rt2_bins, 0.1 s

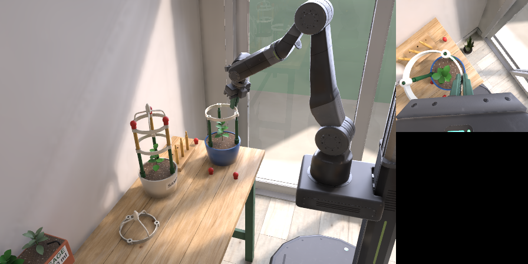R 494 -190 259, 25 -17 -95, -56 -83 1, 4. Base. Camera 110 1185 988, 33 -79 -52, -94 -34 -7

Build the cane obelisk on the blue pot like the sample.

0 128 128 124 128 128 128 255 128 128 128
